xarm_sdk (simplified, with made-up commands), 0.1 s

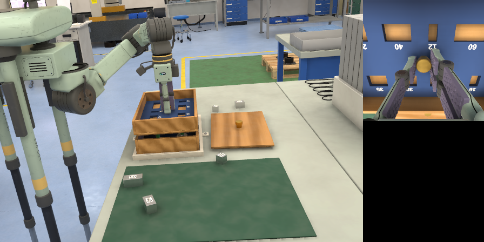R 548 -60 961, 1 0 -100, 0 100 0, 22. Base. Camera 654 -1160 1357, -5 92 -38, 100 3 -8
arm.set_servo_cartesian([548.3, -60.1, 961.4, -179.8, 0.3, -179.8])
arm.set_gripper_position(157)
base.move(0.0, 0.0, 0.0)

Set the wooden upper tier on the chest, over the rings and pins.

arm.set_servo_cartesian([548.4, -59.6, 963.6, -179.8, 0.4, -179.7])
arm.set_gripper_position(0)
base.move(0.1, 0.0, 0.0)
